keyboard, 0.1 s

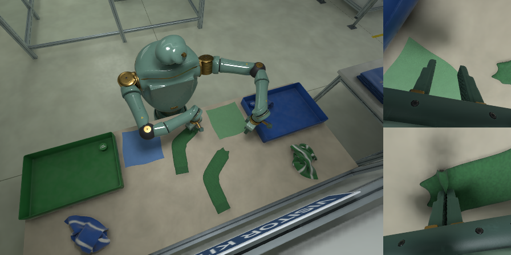R 53 1071 542, -1 100 1, -72 0 -69, 3. L 400 980 493, -1 100 0, -65 -1 -76, 38. Base. Camera 1094, 4 89 46, 100 -4 0

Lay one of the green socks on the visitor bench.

R> d6 f1 w5 e1 x1
